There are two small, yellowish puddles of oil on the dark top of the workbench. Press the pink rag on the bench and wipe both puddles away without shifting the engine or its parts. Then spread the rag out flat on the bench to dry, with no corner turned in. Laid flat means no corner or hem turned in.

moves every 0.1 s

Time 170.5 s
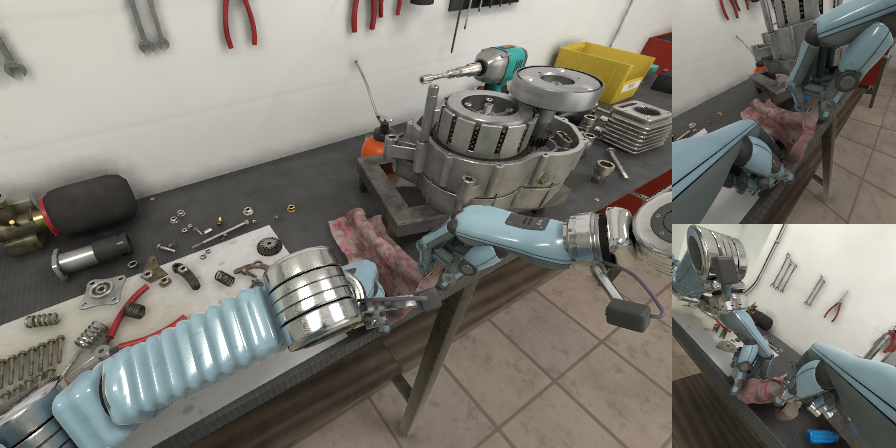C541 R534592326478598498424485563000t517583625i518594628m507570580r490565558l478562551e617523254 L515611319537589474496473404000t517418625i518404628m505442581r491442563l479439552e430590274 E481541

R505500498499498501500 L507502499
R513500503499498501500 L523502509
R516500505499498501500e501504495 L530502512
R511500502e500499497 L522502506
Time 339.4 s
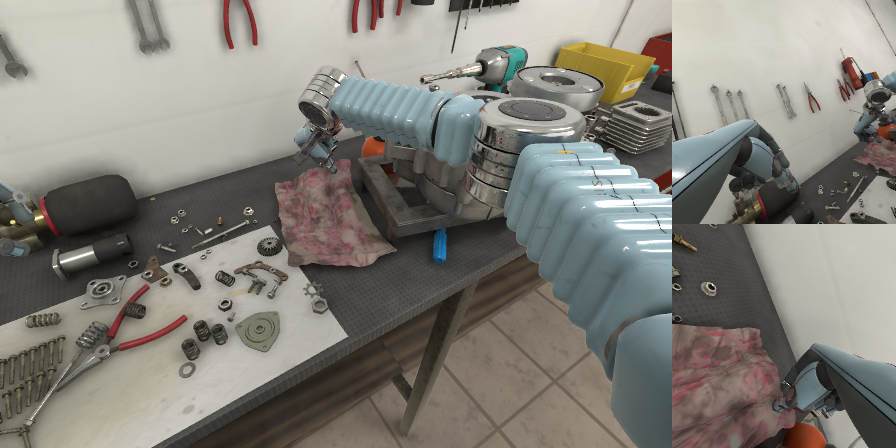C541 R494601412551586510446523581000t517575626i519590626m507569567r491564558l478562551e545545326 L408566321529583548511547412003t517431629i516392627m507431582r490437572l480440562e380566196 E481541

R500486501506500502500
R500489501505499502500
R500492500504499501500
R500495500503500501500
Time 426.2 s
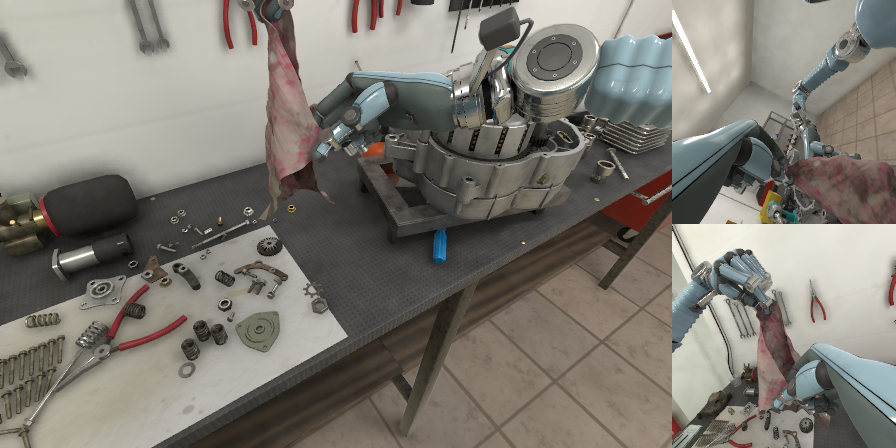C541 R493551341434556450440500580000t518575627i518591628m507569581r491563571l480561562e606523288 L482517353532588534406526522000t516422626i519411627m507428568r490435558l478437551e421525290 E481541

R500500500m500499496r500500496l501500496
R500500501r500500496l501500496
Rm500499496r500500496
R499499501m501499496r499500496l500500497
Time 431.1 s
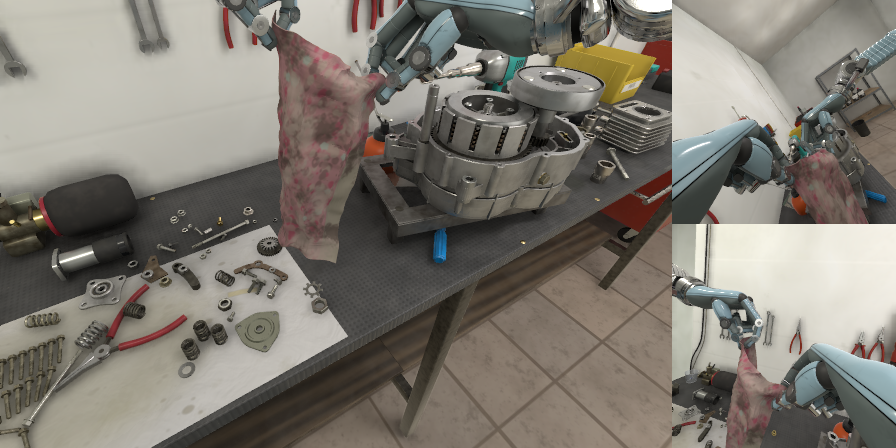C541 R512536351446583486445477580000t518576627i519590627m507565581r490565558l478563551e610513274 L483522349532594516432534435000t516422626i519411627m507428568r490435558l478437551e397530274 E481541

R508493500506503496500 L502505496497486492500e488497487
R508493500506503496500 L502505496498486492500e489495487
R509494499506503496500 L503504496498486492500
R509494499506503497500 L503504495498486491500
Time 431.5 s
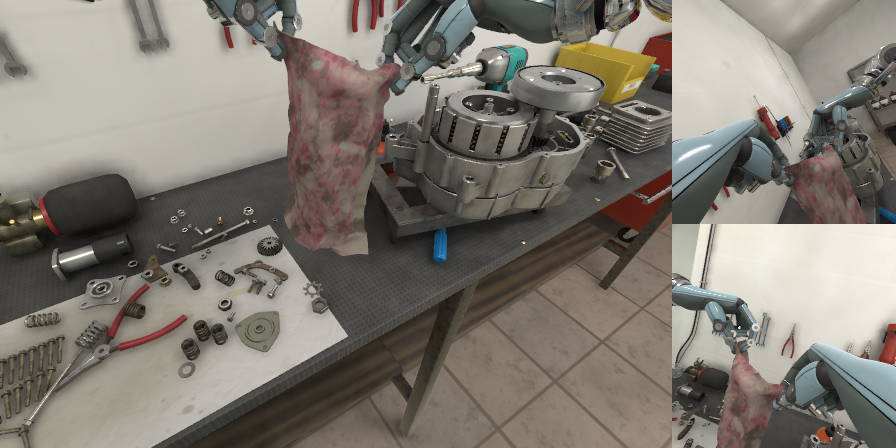C541 R516534352450587497447473581000t518576627i519590627m507565581r490565558l478563551e611510269 L485524348539590520452539421000t516422626i519411627m507428568r490435558l478437551e393528269 E481541

R509494500506503496500 L503505495497486491500
R508494500506503496500 L502505496497486492500
R508494500506503496500e502497490 L502505496498486492500
R509494500506503496500 L503505496498486491500
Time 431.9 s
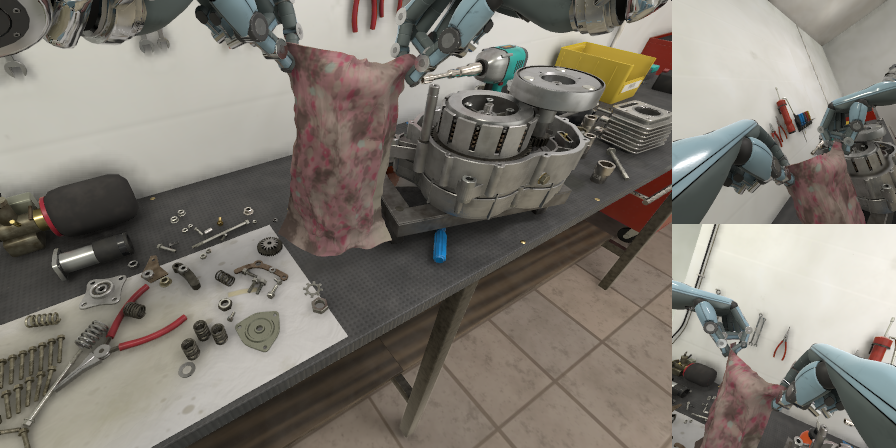C541 R520531352456589507450468580000t518576627i519590627m507565581r490565558l478563551e611508265 L486526346546585526476541412000t516422626i519411626m507428568r490435558l478437551e392531269 E481541

R509494500506503496500 L503505496497486491500
R508495500506502496500 L503505496497486492500
R507495499506502496500 L503504496498488493500
R507495499505502497500 L502504497498489494500
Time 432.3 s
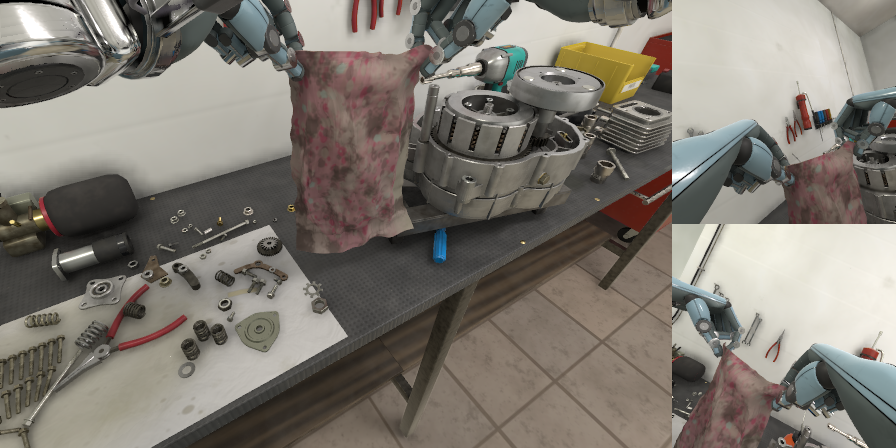C541 R524529353461591517450464579000t518576627i519590627m507565581r490565558l478563551e611506260 L488528345550580533498539408000t516422626i519411626m507428568r490435558l478437551e396535273 E481541

R505497499503502498500 L501503498498492495500
R502498500502501499500 L501501498499495497500
hold
R501499500
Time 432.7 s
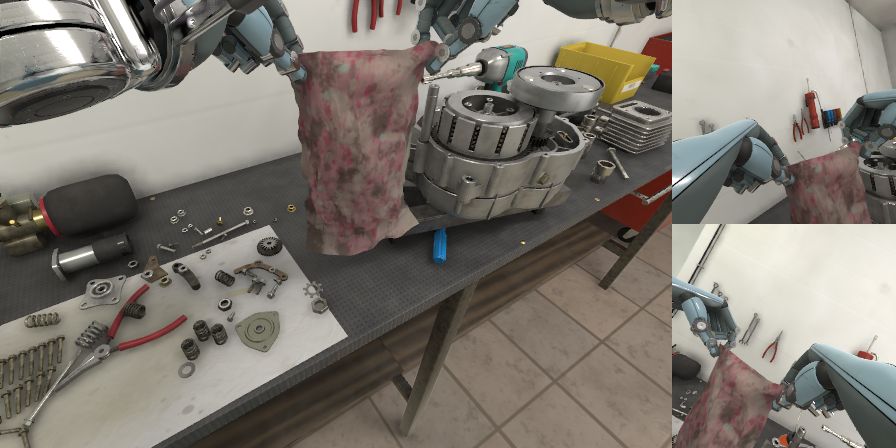C541 R525529353463591520451463579000t518576627i519590627m507565581r490565558l478563551e611504258 L488529344551579535506538408000t516422626i519411626m507428568r490435558l478437551e398536275 E481541

hold
hold
hold
L500500500
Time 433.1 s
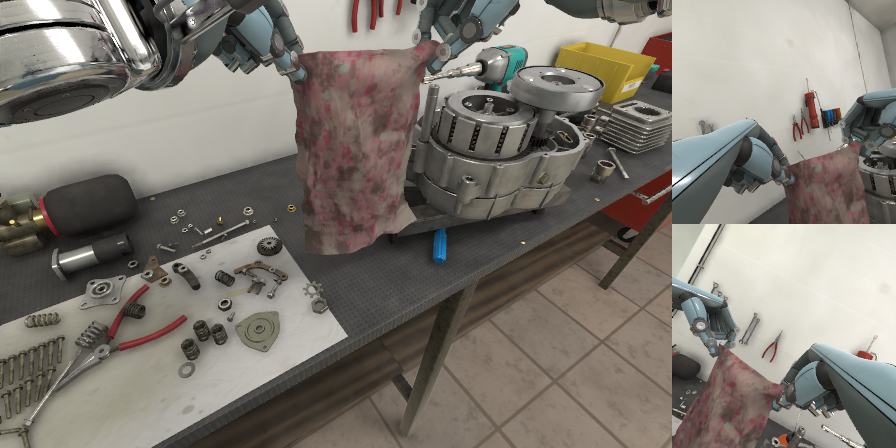C541 R526528353463591520451463579000t518576627i519590627m507565581r490565558l478563551e611505258 L488529344551579535506538407000t516422626i519411626m507428568r490435558l478437551e398535275 E481541

hold
hold
hold
hold
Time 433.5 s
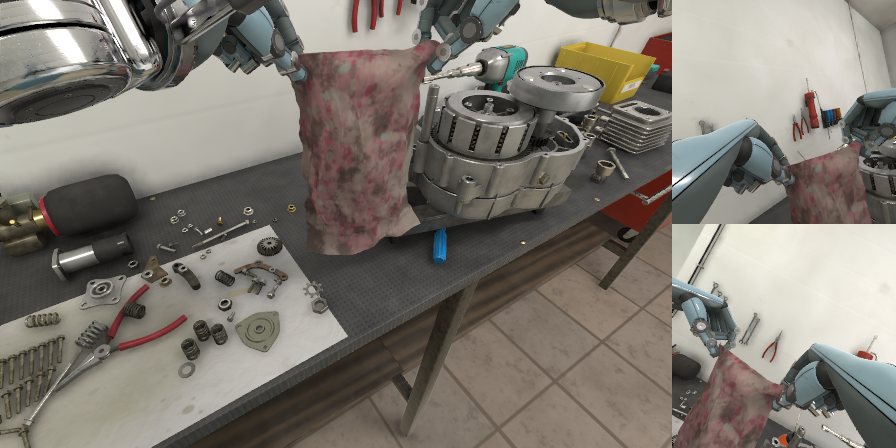C541 R526528353463591520451463579000t518576627i519590627m507565581r490565558l478563551e611505258 L488529344551579535506538407000t516422626i519411626m507428568r490435558l478437551e398535275 E481541

hold
hold
hold
hold
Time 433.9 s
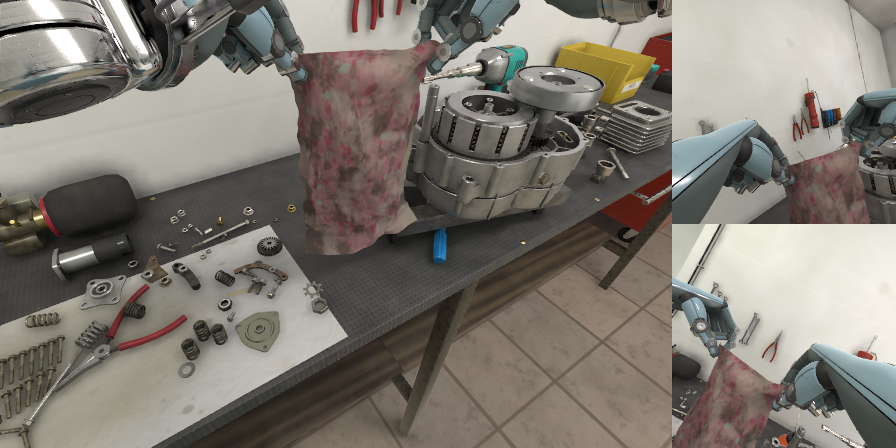C541 R526528353463591520451463579000t518576627i519590627m507565581r490565558l478563551e611505258 L488529344551579535506538407000t516422626i519411626m507428568r490435558l478437551e398535275 E481541

hold
hold
hold
hold
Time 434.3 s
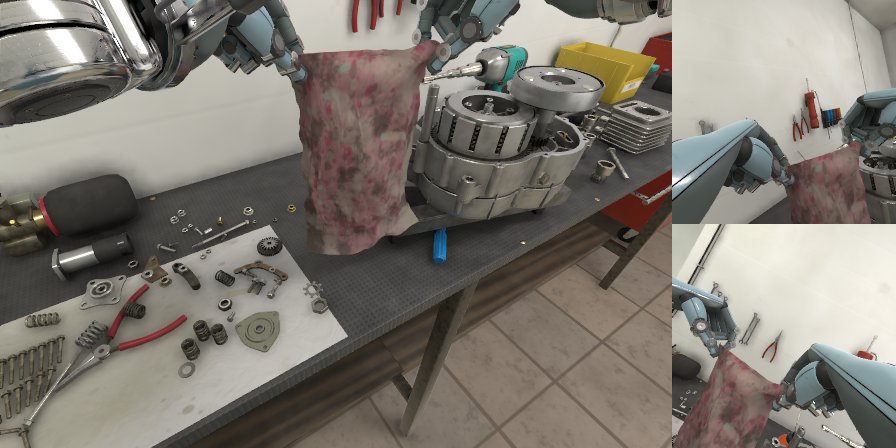C541 R526528353463591520451463579000t518576627i519590627m507565581r490565558l478563551e611505258 L488529344551579535506538407000t516422626i519411626m507428568r490435558l478437551e398535275 E481541

hold
hold
hold
hold
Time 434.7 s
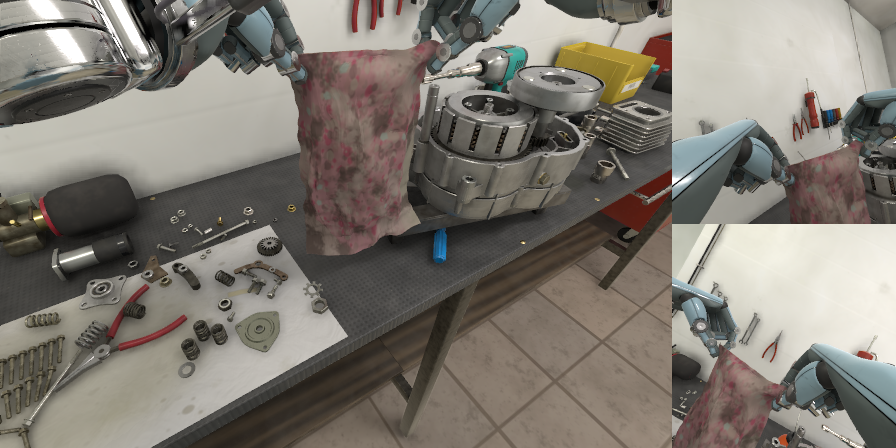C541 R526528353463591520451463579000t518576627i519590627m507565581r490565558l478563551e611505258 L488529344551579535506538407000t516422626i519411626m507428568r490435558l478437551e398535275 E481541

hold
hold
hold
hold
hold
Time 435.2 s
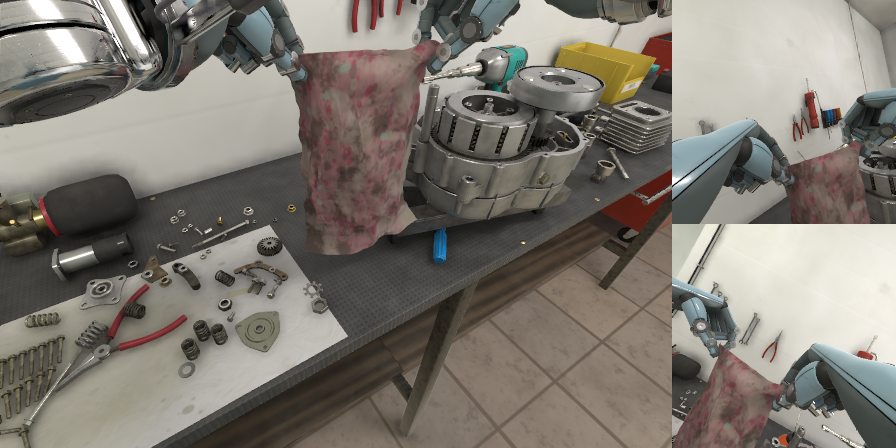C541 R526528353463591520451463579000t518576627i519590627m507565581r490565558l478563551e611505258 L488529344551579535506538407000t516422626i519411626m507428568r490435558l478437551e398535275 E481541

hold
hold
hold
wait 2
R498500498 L499500499
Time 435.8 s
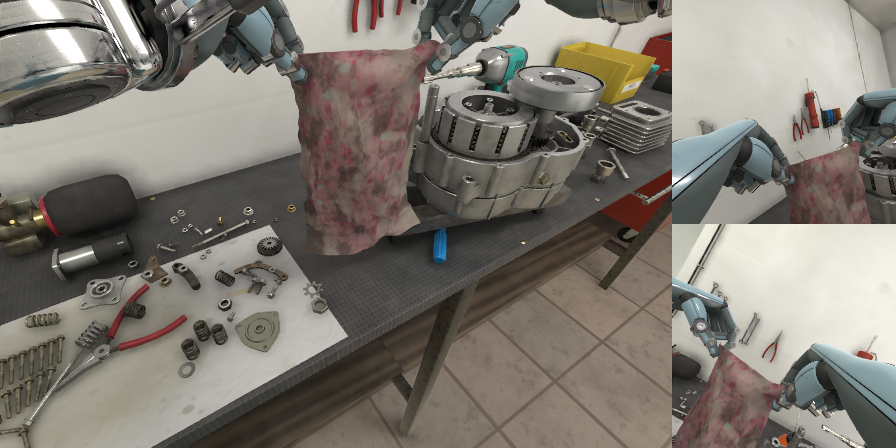C541 R526528353463591520451463579000t518576627i519590627m507565581r490565558l478563551e611505258 L488529344551579535506538407000t516422626i519411626m507428568r490435558l478437551e398535275 E481541

R497500497501501499500 L498500499
R496501496501502499500 L495501498
R494501494500502499500 L493501497
R493501493500502499500 L491501497
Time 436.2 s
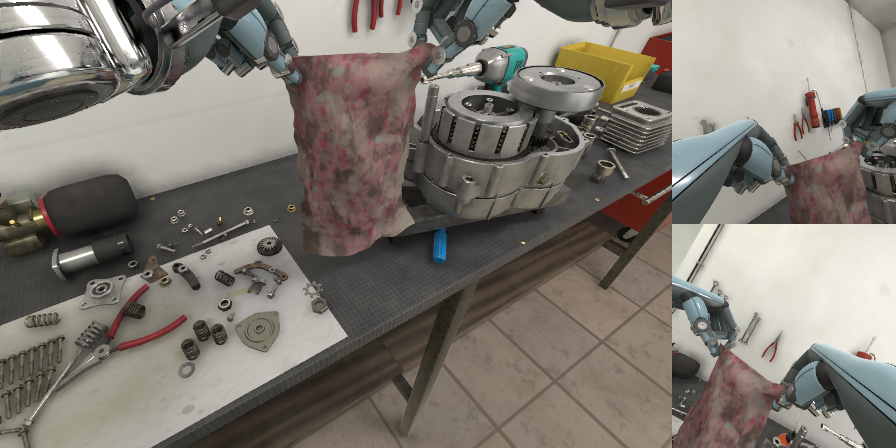C541 R524529351464591521452463580000t518576627i519590627m507565581r490565558l478563551e610502257 L486529344551579535506538407000t516422626i519411626m507428568r490435558l478437551e397536274 E481541

R493502493501502499500 L491502498
R493504494501502499500 L493504498
R494506496501502498500 L494505499e495501494
R496508498501501498500 L496508501e495504495
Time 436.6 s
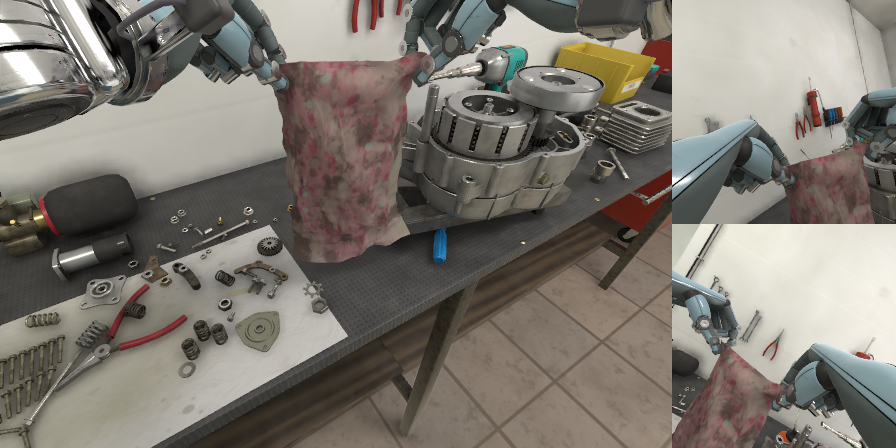C541 R521531349467591524454463581000t518576627i519590627m507565581r490565558l478563551e608500256 L483531343551579535506538408000t516422626i519411626m507428568r490435558l478437551e394537271 E481541

R497510500501501498500 L498511501500499499500e498508498
R498512501501502498500 L498512502
R498512502501502498500 L499512502
R498512502501501498500 L499512502
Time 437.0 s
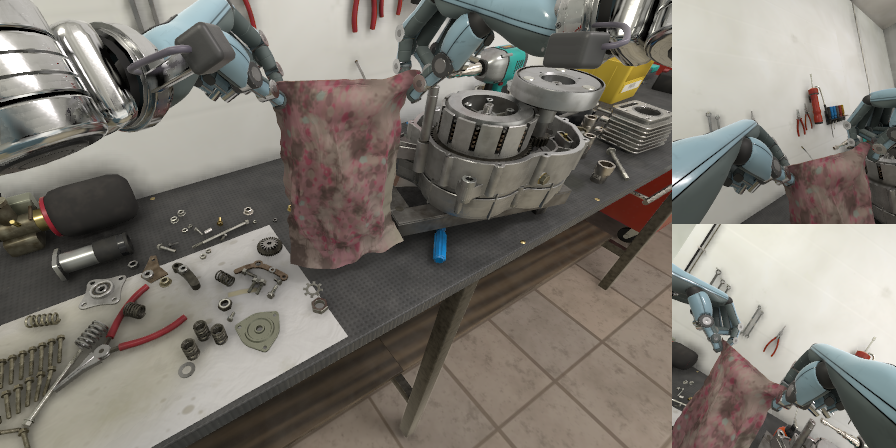C541 R520536350471592526455463581000t518576627i519590627m507565581r490565558l478563551e609502259 L482536344551578536507538408000t516422626i519411626m507428568r490435558l478437551e393541270 E481541

R499512501501501498500 L499512502
R499511501501501498500 L499511502
R499509501501501498500 L499510501500499499500
R499507501501501499500 L500507501
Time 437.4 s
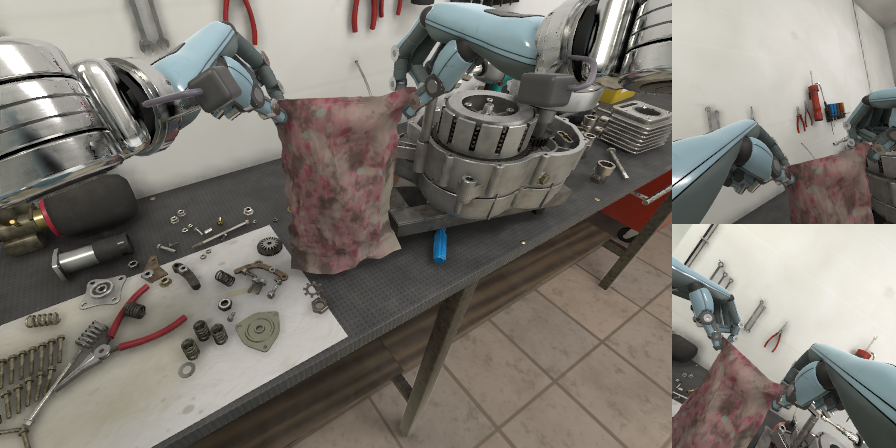C541 R520541351474592528455463581000t518576627i519590627m507565581r490565558l478563551e610505263 L482541345551578536508537408000t516422626i519411626m507428568r490435558l478437551e393545270 E481541

R499505500 L500504500
L499502500
hold
hold
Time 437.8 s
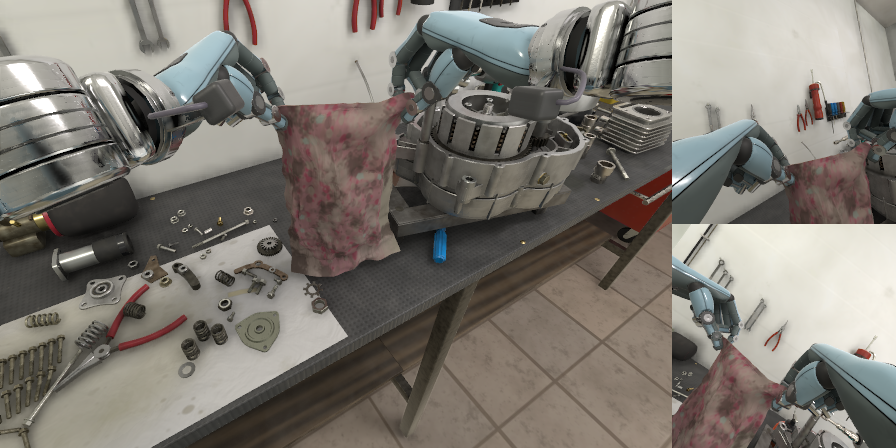C541 R520542351474592528455462581000t518576627i519590627m507565581r490565558l478563551e610505264 L482542345551578536508537408000t516422626i519411626m507428568r490435558l478437551e393546269 E481541

hold
hold
hold
hold
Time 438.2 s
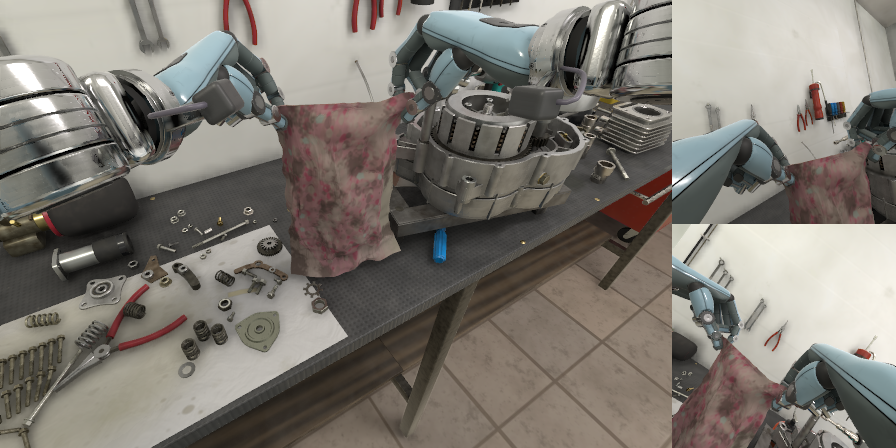C541 R520542351474592528455462581000t518576627i519590627m507565581r490565558l478563551e610505264 L482542345551578536508537408000t516422626i519411626m507428568r490435558l478437551e393546269 E481541

hold
hold
hold
hold
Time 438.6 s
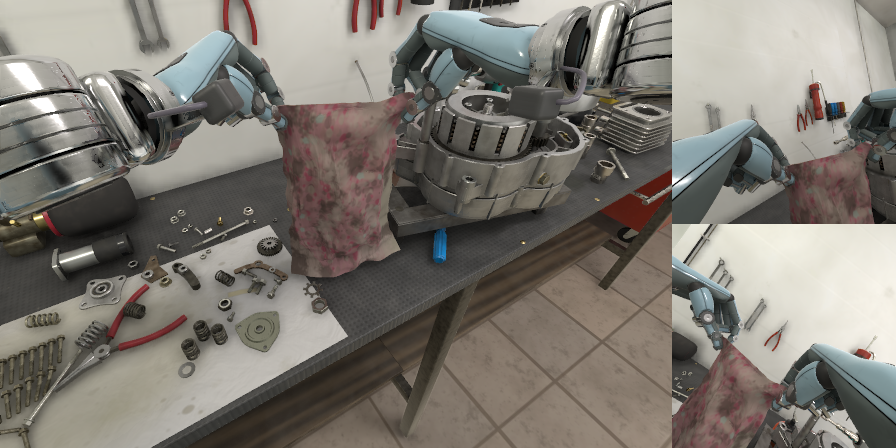C541 R520542351474592528455462581000t518576627i519590627m507565581r490565558l478563551e610505264 L481542345551578536508537408000t516422626i519411626m507428568r490435558l478437551e393546269 E481541

hold
hold
hold
hold
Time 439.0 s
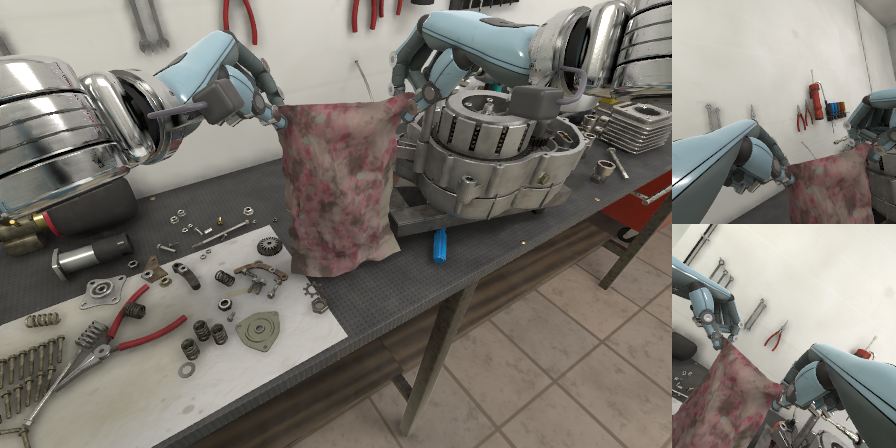C541 R520542351474592528455462581000t518576627i519590627m507565581r490565558l478563551e610505263 L481542345551578536508537408000t516422626i519411626m507428568r490435558l478437551e393546269 E481541

R500500501 L500500501
R499501502500501499500 L499501502
R498503503501502498500 L498503503
R496505505501502498500 L497504505
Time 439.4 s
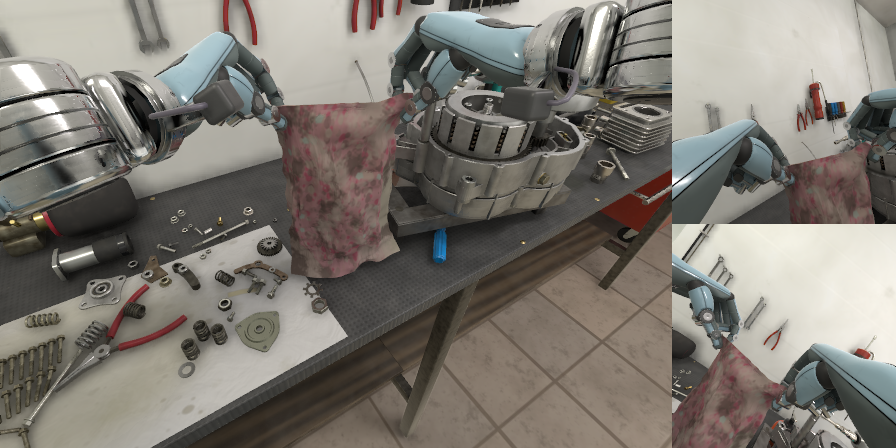C541 R520542351476593529456463581000t518576627i519590627m507565581r490565558l478563551e610507266 L481543346551578536508537408000t516422626i519411626m507428568r490435558l478437551e393547269 E481541

R496505508502502498500 L497504508
R496505510502502497500 L497505510
R494505511502503496500 L496505512500499499500
R493505514502504495500 L494505514500498499500e501502501
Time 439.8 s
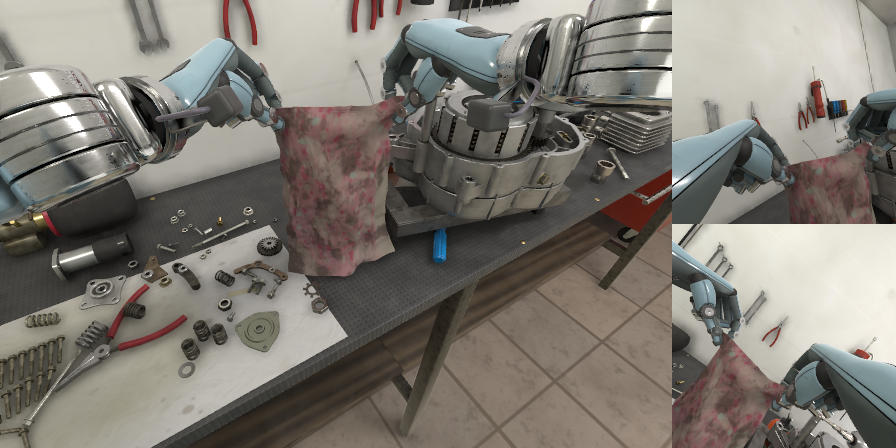C541 R518545356481593533457463582000t518576627i519590627m507565581r490565558l478563551e610512275 L480545351552578536509537408000t516422626i519411626m507428568r490435558l478437551e393549269 E481541

R493505517503505495500 L494505516501498499500
R493505518503505495500 L494505517501498499500
R492505518503505494500 L494505517500497499500
R492505519503505494500 L494505517500497499500
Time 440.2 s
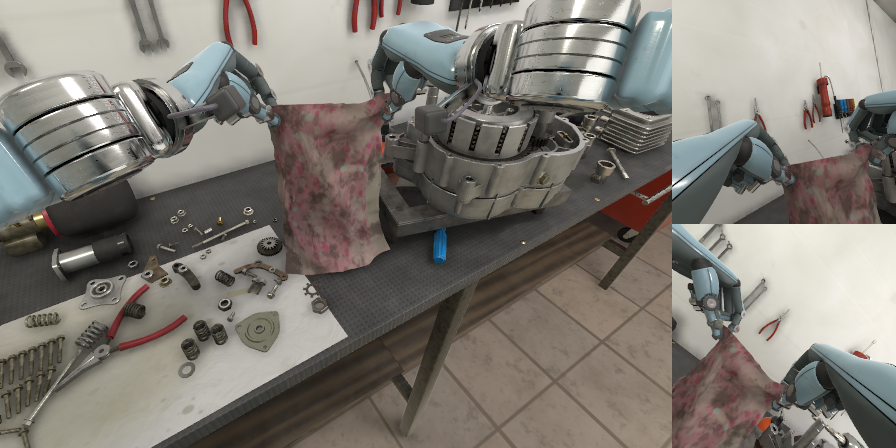C541 R515547364492592537460463584000t518576627i519590627m507565581r490565558l478563551e606523289 L477548358551577538512537408000t516422626i519411626m507428568r490435558l478437551e395550271 E481541

R492507519503504495500 L494506518500497499500
R492508518503504495500 L494508518500497499500
R493510519502504494500 L494510518500498499500
R493512520501503494500 L495513518500498499500e506507504
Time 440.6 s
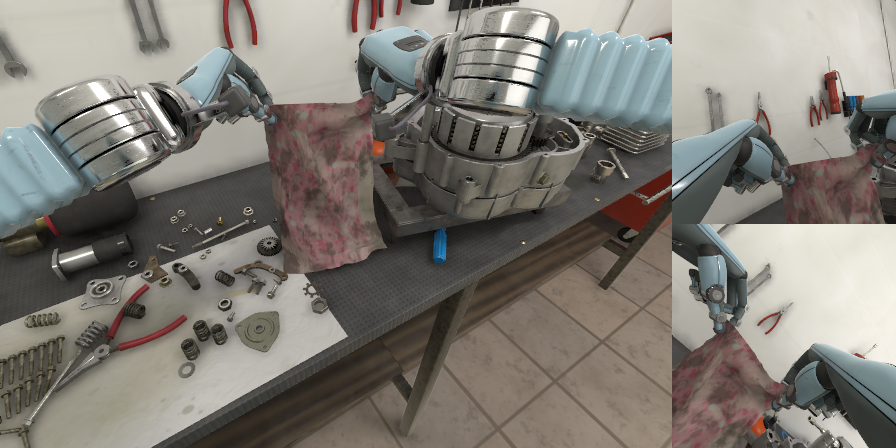C541 R512551372501592540462463585000t518576627i519590627m507565581r490565558l478563551e599531300 L475551366551576540516537408000t516422626i519411626m507428568r490435558l478437551e397553273 E481541

R493514520501502495500 L494515519500497499500e506507504
R493516520500502495500 L495516519499497499500
R494517520500502495500 L495516518499497499500
R494516520500501495500 L495517518500497499500
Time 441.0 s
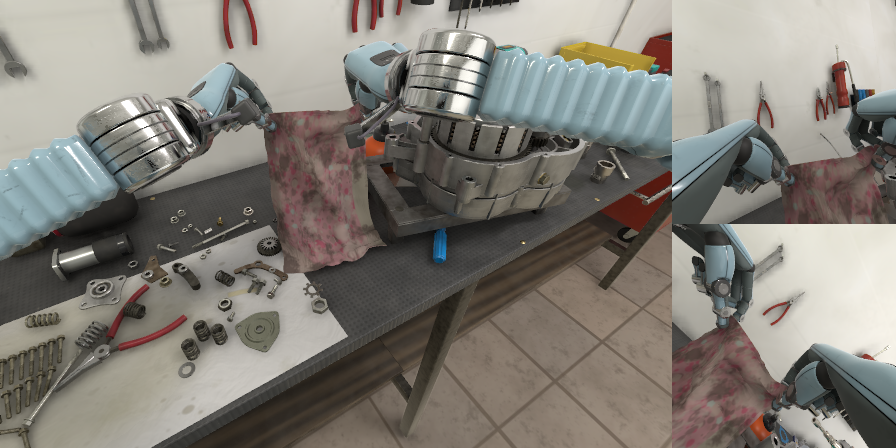C541 R510558383511591540462467586000t518576627i519590627m507565581r490565558l478563551e591537308 L472559376550576541520535409000t516422626i519411626m507428568r490435558l478437551e400557275 E481541

R494514518500501495500 L496515517500497499500
R495512515501501496500 L496513515
R496509511501501498500 L497509510500498500500
R498505507500501499500 L498506506
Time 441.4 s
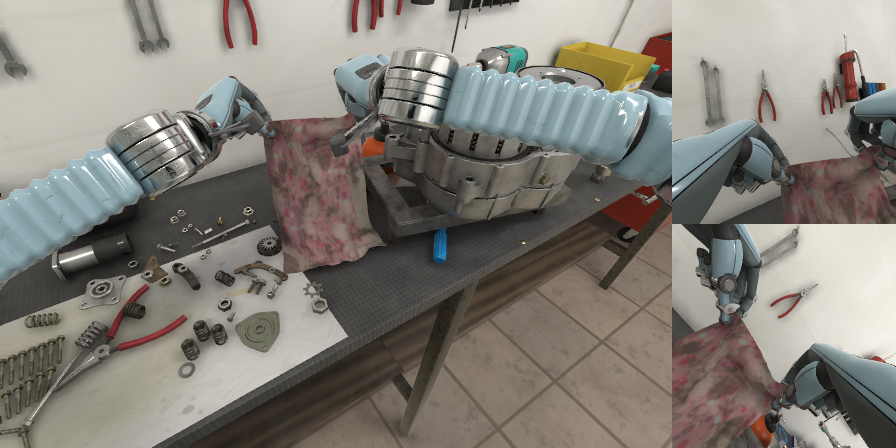C541 R508564390517590540462469587000t518576627i519590627m507565581r490565558l478563551e586541312 L471565382550576542523535409000t516422626i519411626m507428568r490435558l478437551e404560276 E481541

R499502502
hold
hold
R500499500
hold
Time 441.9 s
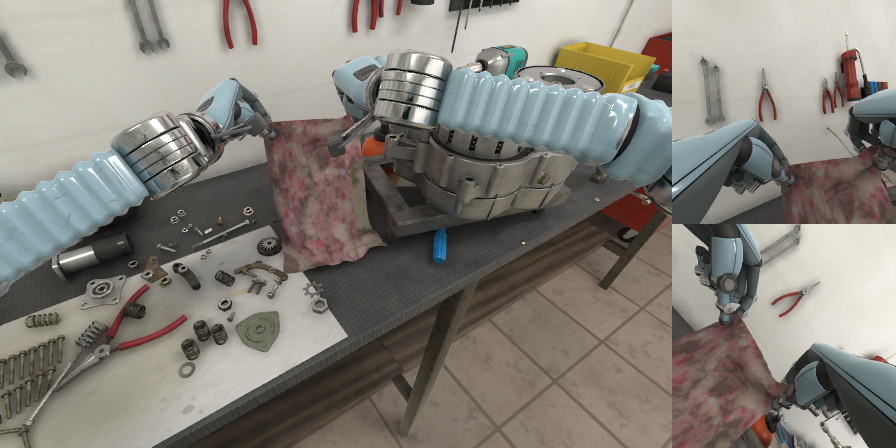C541 R508565391518590540462469587000t518576627i519590627m507565581r490565558l478563551e585542312 L470565383549576542524535409000t516422626i519411626m507428568r490435558l478437551e404561277 E481541

hold
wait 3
R500501501500500499500 L499501502499500500500
R500503504 L499503504
R499506507500501498500 L500505507
